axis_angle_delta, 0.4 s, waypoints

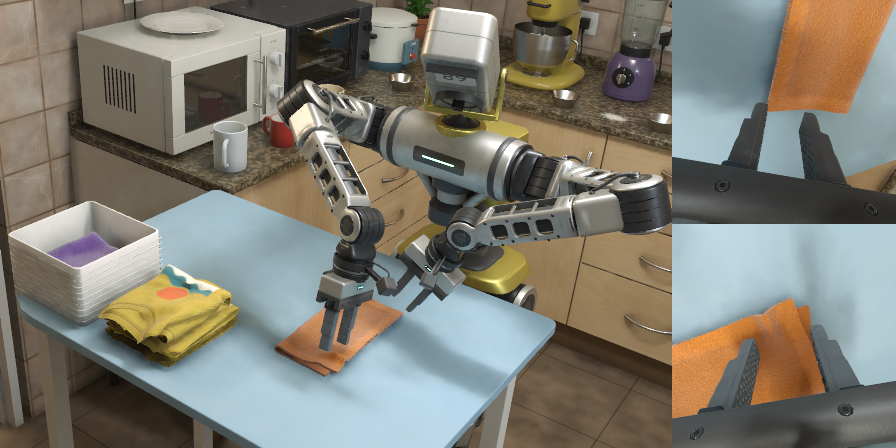R 505 60 50, 27 1 -96, 96 4 27, 46. L 311 77 54, 3 -49 -87, 5 -87 49, 30. Base. Camera 1507 774 906, -72 -52 -46, -61 79 6

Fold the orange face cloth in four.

right position: 1.3 -1.3 1.2; rotation: -0.07 1.00 -0.06 7.9; gripper: 5.0
left position: 0.7 3.2 4.4; rotation: 0.97 -0.25 0.06 7.4; gripper: 4.0
base: 0.0 0.0 0.0
